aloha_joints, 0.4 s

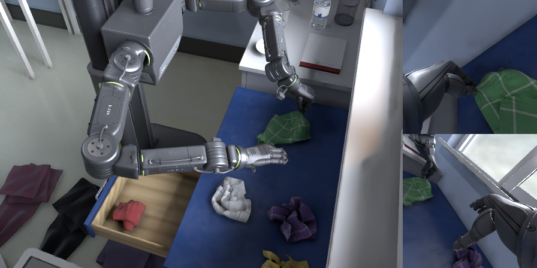R joints 69 81 -78 109 101 -19 -19, 545 -291 261, 39 27 -88, 73 50 47, 81, tips 13 -10 103, 18 88 105, 3 90 105, -11 88 102, -23 84 88. L joints 92 16 -107 86 51 -71 94, 610 29 180, 5 1 -100, -98 -21 -6, 0, tips 12 -34 105, 18 -43 106, 2 -41 105, -11 -38 102, -24 -39 92. Torso joints 563. Base. Camera 606 -992 1217, -23 60 -77, 95 32 -3
[1.606, 0.287, -1.876, 1.501, 0.888, -1.246, 1.645, 0.00, 0.012, -0.034, 0.105, 0.018, -0.043, 0.106, 0.002, -0.041, 0.105, -0.011, -0.038, 0.102, -0.024, -0.039, 0.092, 1.204, 1.410, -1.356, 1.908, 1.769, -0.331, -0.333, 1.00, 0.013, -0.010, 0.103, 0.018, 0.088, 0.105, 0.003, 0.090, 0.105, -0.011, 0.088, 0.102, -0.023, 0.084, 0.088, 0.563, 0.000, 0.000, 0.000]

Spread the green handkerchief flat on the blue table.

[1.664, 0.386, -1.808, 1.662, 0.877, -1.226, 1.663, 0.00, 0.015, -0.059, 0.094, 0.016, -0.028, 0.100, 0.004, -0.035, 0.102, -0.011, -0.038, 0.102, -0.023, -0.040, 0.092, 1.196, 1.378, -1.316, 1.840, 1.975, -0.445, -0.427, 0.66, 0.013, 0.008, 0.105, 0.017, 0.071, 0.106, 0.003, 0.072, 0.105, -0.011, 0.072, 0.102, -0.023, 0.072, 0.092, 0.563, 0.000, 0.000, 0.000]
